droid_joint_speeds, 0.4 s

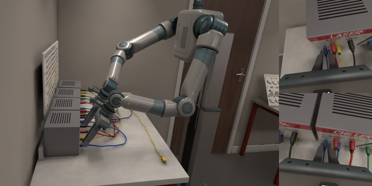R joints 65 -9 -113 56 43 -57 91, 694 128 47, 50 0 -87, 1 -100 0, 18. L joints 17 14 -6 85 13 -71 5, 692 329 48, 50 1 -86, 1 -100 0, 18. Torso joints 916. Base. Camera 720 1260 598, -26 -92 -29, -96 24 11

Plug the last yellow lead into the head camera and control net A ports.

[0.30, 0.23, 0.10, 0.74, 0.05, -0.45, 0.30, 0.85, -0.02, 0.06, 0.07, 0.56, 0.00, -0.54, 0.15, 0.86, 0.000, 0.000, 0.000, 0.000]
